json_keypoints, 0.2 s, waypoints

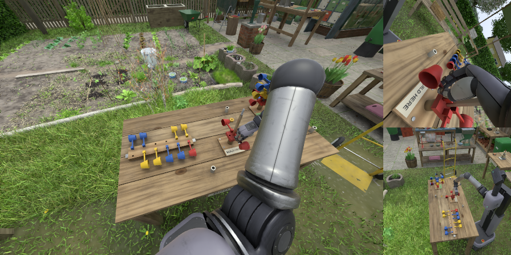R 289 -444 115, 14 5 -99, 27 96 8, 1, tips 13 32 104, 20 46 105, 6 46 105, -8 36 46. Base. Head -33 50. Camera 115 -45 645, 54 -35 -77, -54 -84 0
{"arm": {"points": [272.6, -449.8, 233.9, 286.0, -454.5, 114.3, 291.7, -434.2, 116.0], "thumb": [13.3, 32.1, 104.2], "index": [19.8, 46.0, 104.9], "middle": [6.2, 45.8, 105.4], "ring": [-8.2, 35.9, 46.4]}, "base": [0.0, 0.0, 0.000], "head": [-0.576, 0.871]}

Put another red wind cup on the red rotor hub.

{"arm": {"points": [268.4, -444.5, 226.0, 285.4, -452.9, 107.1, 290.9, -433.4, 108.2], "thumb": [14.5, 46.2, 98.7], "index": [18.6, 39.6, 102.5], "middle": [5.1, 38.8, 101.5], "ring": [-8.2, 36.0, 46.3]}, "base": [-0.1, -0.2, 0.000], "head": [-0.573, 0.871]}
